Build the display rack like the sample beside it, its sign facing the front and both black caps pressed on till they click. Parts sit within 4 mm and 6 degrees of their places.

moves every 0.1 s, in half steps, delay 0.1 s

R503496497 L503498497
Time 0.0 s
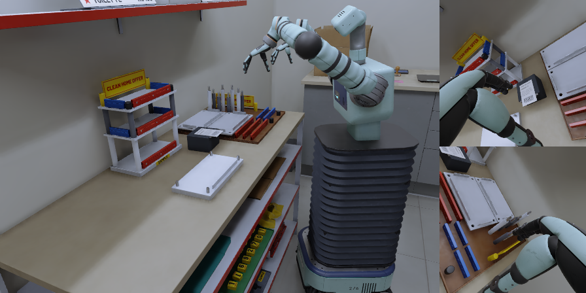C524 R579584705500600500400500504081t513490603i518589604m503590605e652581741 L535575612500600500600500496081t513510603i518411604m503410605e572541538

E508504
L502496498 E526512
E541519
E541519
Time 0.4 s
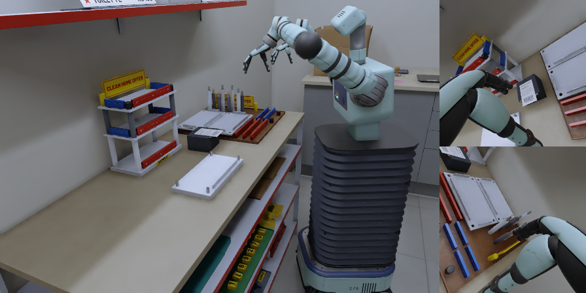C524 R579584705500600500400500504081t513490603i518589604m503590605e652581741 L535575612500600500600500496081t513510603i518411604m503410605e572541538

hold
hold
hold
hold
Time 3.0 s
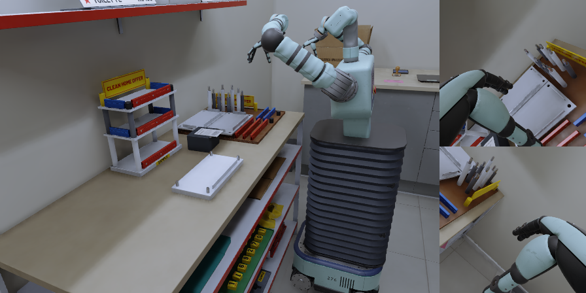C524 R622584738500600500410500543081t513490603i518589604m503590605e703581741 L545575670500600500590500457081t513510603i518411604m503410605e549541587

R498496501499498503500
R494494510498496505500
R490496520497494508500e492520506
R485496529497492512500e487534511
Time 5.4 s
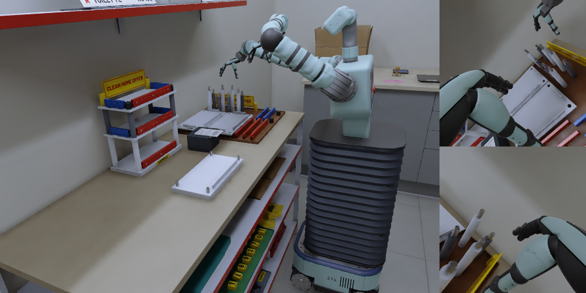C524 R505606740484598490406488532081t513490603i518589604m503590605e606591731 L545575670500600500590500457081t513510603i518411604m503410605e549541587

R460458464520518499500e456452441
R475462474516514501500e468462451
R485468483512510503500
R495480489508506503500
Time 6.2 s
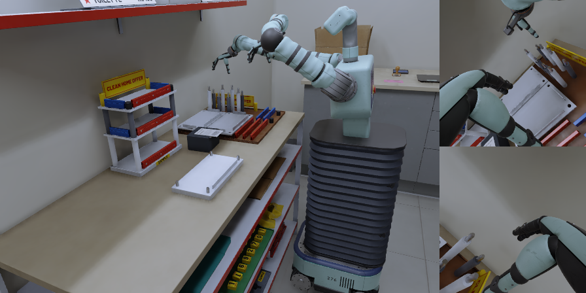C524 R496596734484598508411482543081t513490603i518589604m503590605e595578717 L545575670500600500590500457081t513510603i518411604m503410605e549541587

R505496496
R506494495
R509494496
hold
hold
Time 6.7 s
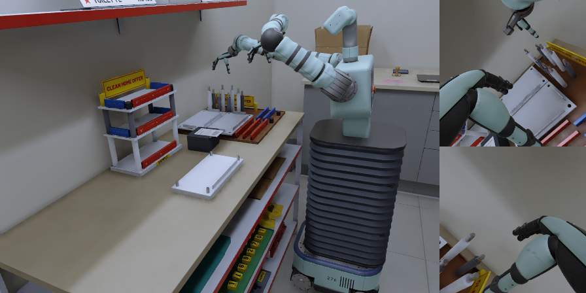C524 R496596733484598508411482543081t513490603i518589604m503590605e595579718 L545575670500600500590500457081t513510603i518411604m503410605e549541587

hold
R512496501t500501500i500499500m500499500 L494508510500504500500t500499500i500501500m500501500
R522494505t500506501i500494501m500493500 L483522526500510500500t500494501i500506501m500507500
R532494511t500511501i500488501m500488500 L474536543500518500500t500489501i500512501m500512500
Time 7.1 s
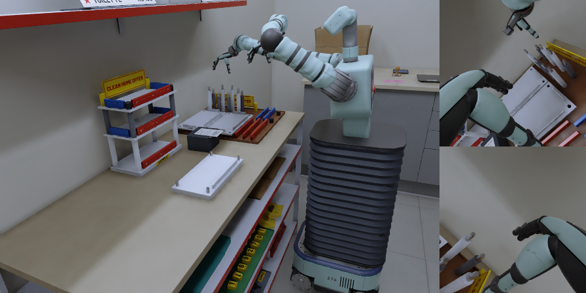C524 R497596734484598508411482543081t513490603i518589604m503590605e596579719 L544575671500600500590500456081t513510603i518411604m503411605e548542588

R544494517t500515501i500486501m500488500 L465546557500522500500t500485501i500514501m500512500
R552494520t500513500i500488500m500488500 L459554562501524502500t500487500i500512500m500512500
R557492522t500512500i500489500m500488500 L459556562503526501500t500489500i500511500m500512500
R560490523t500512500i500489500m500488500 L459556562503526501500t500488500i500511500m500512500
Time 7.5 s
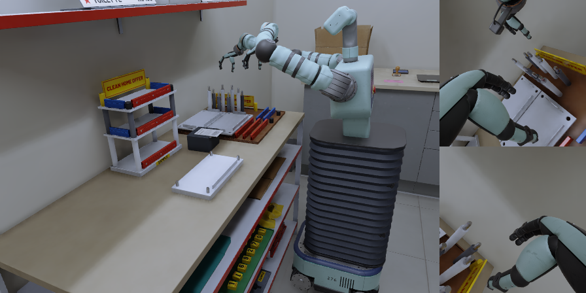C524 R506595737484598508411482543059t513504605i518574606m503577605e603582729 L536586682500600499582499442059t513496605i518426606m504424605e544554596

R561488522t500506500i500490500m500489500 L459554562503526501500t500494500i500510500m500511500
R560490520t500505500i500495500m500495500 L459554564503526501500t500495500i500505500m500505500
R557490522t500503500i500497500m500496500 L459556562501524502500t500496500i500503500m500504500
R549492519t500503500 L460554559501524502500
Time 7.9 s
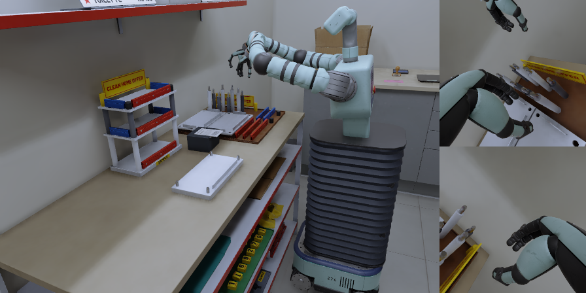C524 R519594743484598508411482542038t513513605i518563606m504564605e614584739 L527598697501600499569499427038t513487605i518437606m504436605e543568606

R542494513t500505499i500495499m500497499 L464550555503522501500t500496499i500505499m500502499
R530492508499500498500t501520495i500486496m500492498e524496513 L478544533504514503500t501480495i500514497m500508498
R520494504t500501500i500501500m500499500e512492507 L493534508t500499500i500499500m500501500
Ri500504501m500502501 L498516496503502501500i500496501m500499501
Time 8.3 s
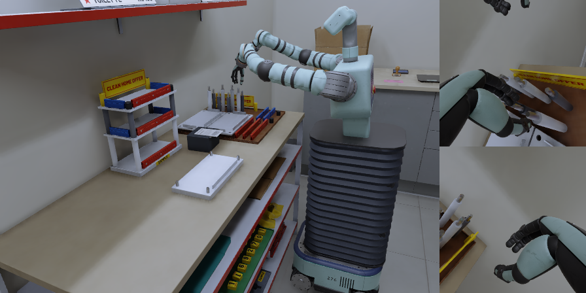C524 R527593747484598508411482543027t513520604i518558605m504560605e622584744 L519610709500600499557499418027t513480604i518442605m504439605e549578618

Rm500504501
hold
Li500499500
R504496498 Lt500501500
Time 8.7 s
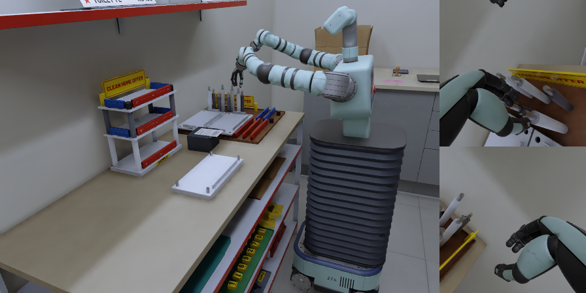C524 R528593747484598508411483543031t513518604i518561605m504562605e623584744 L519613709500600500556500417031t513482604i518439606m504439605e548579617

hold
L502494495
L503492492
hold
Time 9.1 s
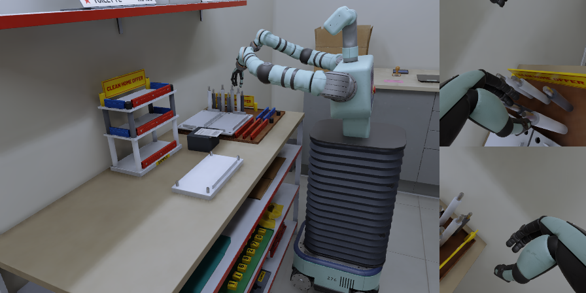C524 R529593747485599507411483543032t513517604i518561605m504562605e623584744 L519613709500600500556500417032t513483604i518438606m504439605e548579617

hold
hold
L503516496
L504536498
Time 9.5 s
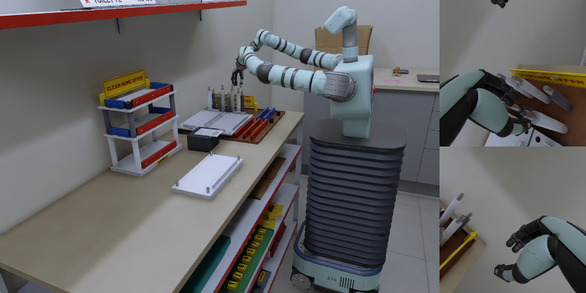C524 R529593747485599508411483543032t513517604i518561605m504562605e623584744 L519612709500600500556500417032t513483604i518438606m504439605e548579617

L503548496
L500552496498498501500
L501546497
L503536496500500500500
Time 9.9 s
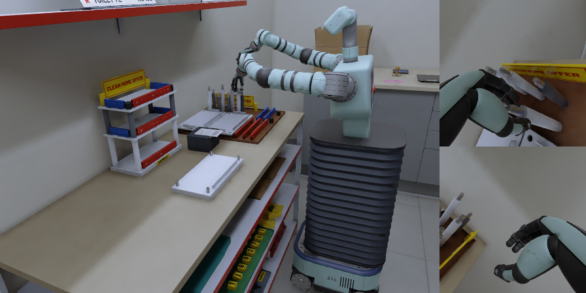C524 R528593747485599508411483543032t513517604i518561605m504562605e623584744 L519623709500600500557500418032t513483604i518438606m504439605e547585617

L505518496
hold
hold
hold
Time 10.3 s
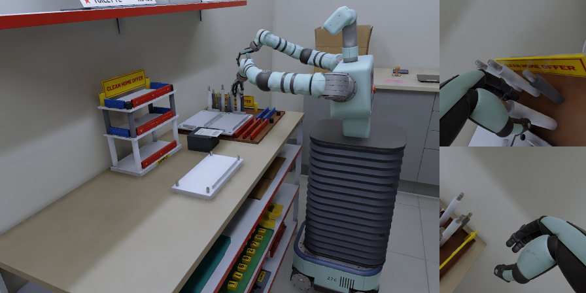C524 R529593747485599508411483543032t513517604i518561605m504562605e623584744 L519628709500600499557500418032t513483604i518438606m504439605e547587616

Lt500495500i500506500m500505500
hold
Li500506500m500506500
Lt500496500i500506500m500506500
Lt500496500i500506500m500506500
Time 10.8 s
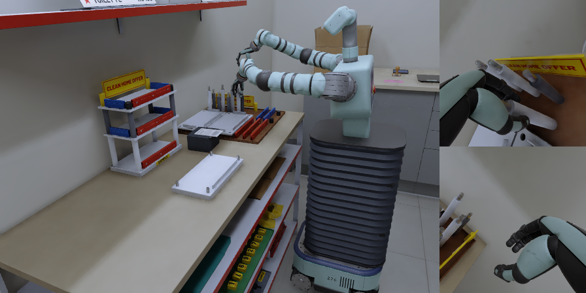C524 R529593747485599508411483543032t513517604i518561605m503562605e623584744 L519628709500600499557500418022t513478604i518444606m504444606e547587616

Lt500496500i500506500m500506500
Lt500501500i500507500m500501500
Lt500495499i500504499m500502499
Lt501489497i500506497m500503498
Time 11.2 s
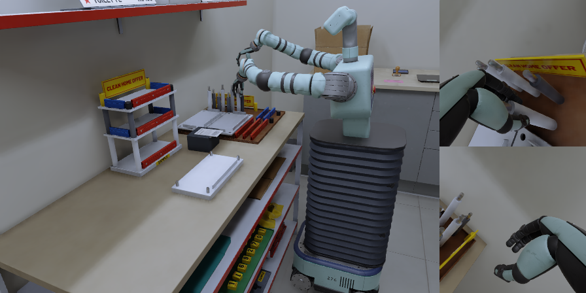C524 R529593747485599508411483543032t513517604i518561605m504562605e623584744 L519628709500600499557500418017t513479605i518450606m504448606e547587616

Lt501486496m500504498
R492502493 L500488496t501489497i499504498m500503498
R476508487 L502468495t501489497i499505498m500505498
R456518477 L497446488
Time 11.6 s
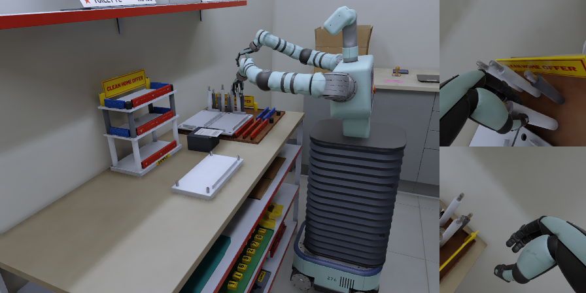C524 R527594747485599507411483543032t513517604i518561605m504562605e623584744 L519626709500600499557500418015t513476604i518450605m503447605e547587616

R435530467 L489426477500498500500
R424534461 L477428456500494500500t501489497i500507498
R418538459 L463448431500490500500t501487497m501506498e471472448
R418538459 L454462418502488499500t501486496i499508498
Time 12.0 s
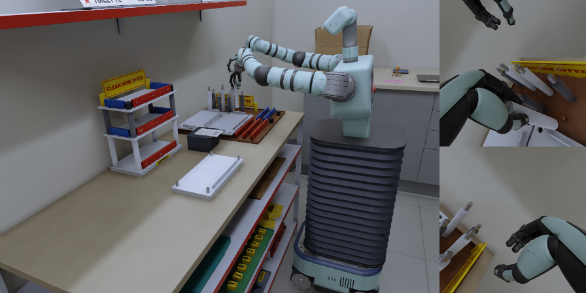C524 R512601740485599507411484543032t513517604i518561605m504562605e611586736 L515613702500600500559500419014t513476604i518450605m503448605e545581612

R421536460 L452468414500488500500m501507498
R439534469 L453470416500488500500
R472534482 L453472416500488500500
R495524494 L454472418500490500500
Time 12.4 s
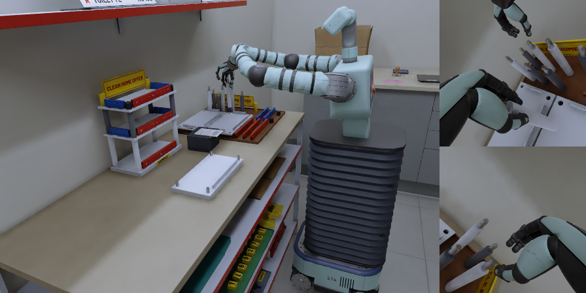C524 R496610733485599507411484543032t513517604i518561605m504562605e598587722 L504607684500600501567501425014t513475604i518450605m504448606e537577597

L455470420497490499500
R504500500 L455470420497488499500
L456472421500488500500
L461478432500490500500
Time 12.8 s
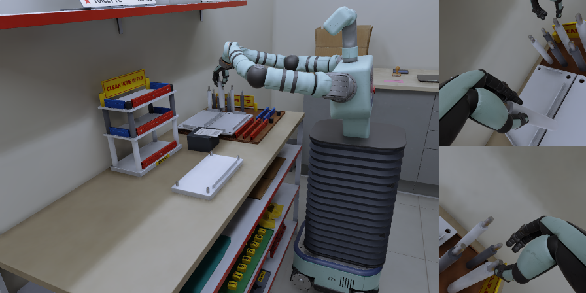C524 R496613733485599508411483543032t513517604i518561605m504562605e597588721 L493601666500600500573500431014t513475604i518450605m504448606e534575583

L475484452500492500500
L487488473
hold
hold
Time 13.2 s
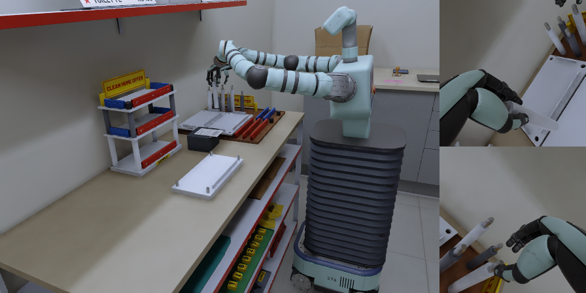C524 R496613733485599508411483543032t513517604i518561605m504562605e597588721 L487598656500600501576500435014t513475604i518450605m504448606e534574575

hold
hold
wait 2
L503496501
hold
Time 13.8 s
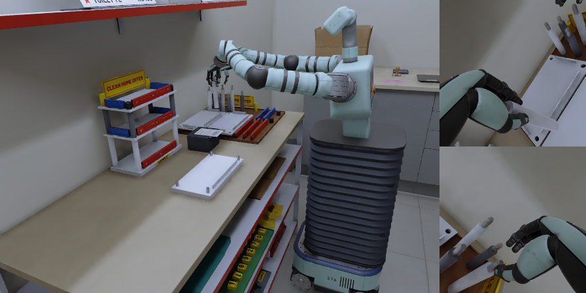C524 R496613733485599508411483543032t513517604i518561605m504562605e597588721 L488598657500600500576500435014t513475604i518450605m504448606e534574575

hold
hold
R506514499
R508534498
R506546499
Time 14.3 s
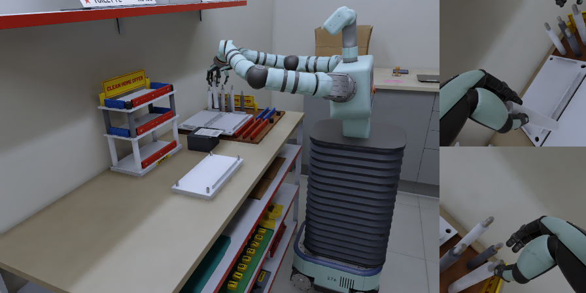C524 R496614733485599508411483543032t513517604i518561605m504562605e597589721 L488598657500600500576500435014t513475604i518450605m504448606e534574576

R504552500
R504548500
R505534497
R505516497
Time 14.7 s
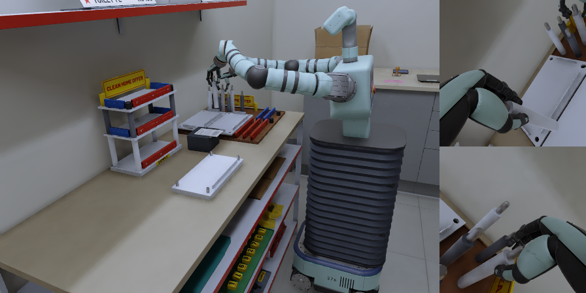C524 R496625733485599508411483543032t513517604i518561605m504562605e598595722 L488598657500600500576500435014t513475604i518450605m504448606e534574576

R504502498
Lt500487496m500508496
hold
hold
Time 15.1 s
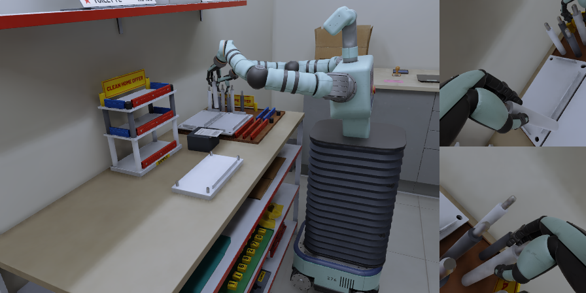C524 R496628733485599508411483543032t513517604i518561605m504562605e599597722 L488598657500600500576500435014t513475604i518450605m503448606e534574576

hold
hold
R504496500
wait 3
R504496498t500506500i500494500m500495500
hold
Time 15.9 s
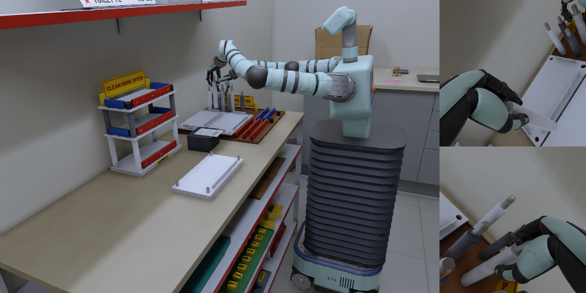C524 R496628734485599508411483543032t513517604i518561605m504562605e599597722 L488598657500600500576500435014t513476604i518451605m503448605e534574576

Ri500494500m500495500
Rt500505500i500494500m500495500
Rt500504500i500494500m500495500
Rt500504500i500494500m500495500
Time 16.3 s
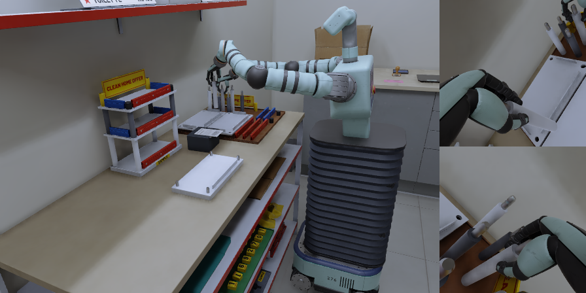C524 R496628733485599508411483543020t513523605i518555606m504556605e599597722 L488598657500600500576500435014t513476604i518451605m503448605e534574576

Rt500501500i500498500m500499500
Rt500507498i500496498m500499499
Rt501512496i499493497m500498498 Lt499486496m501507497
Rt501515495i499491496m500496498
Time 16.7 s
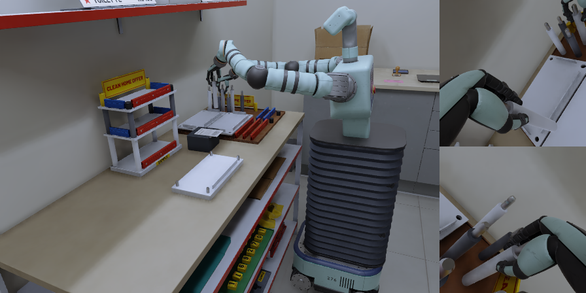C524 R496628733485599508411483543018t513523605i518552606m503554606e599597722 L488598657500600500576500435014t513476604i518451605m503448605e534574576

R504486498
R504466498i500491497m500495498
R504442500
R506418499
